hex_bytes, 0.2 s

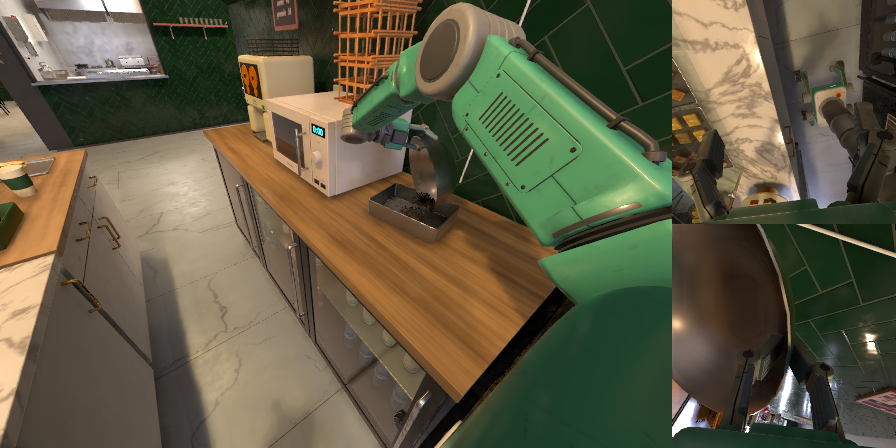R 262 214 681, 98 19 7, 18 -98 5, 3. L -467 213 82, 0 100 0, 81 0 59, 116. Base. Head -36 36. Camera 1429, 0 59 81, 100 0 0

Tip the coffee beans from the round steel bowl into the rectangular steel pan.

7FE7A07526957F0801FFF800800800800800800000800800800800800
